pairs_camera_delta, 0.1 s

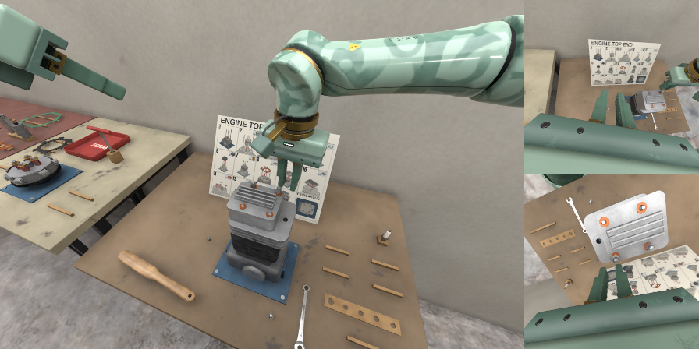R 54 16 405, 0 74 67, -90 -29 32, 15. L -233 -132 302, 41 15 90, 82 38 -43, 15. Base. Head 0 41. Camera 567, 0 -75 -66

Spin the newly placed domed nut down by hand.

R: position x=+4 y=+2 z=-2 rotation rx=-0.5 ry=-4.0 rz=-3.5 | L: position x=+0 y=+0 z=+0 | base forward=+0 left=+0 turn_left=+0.0
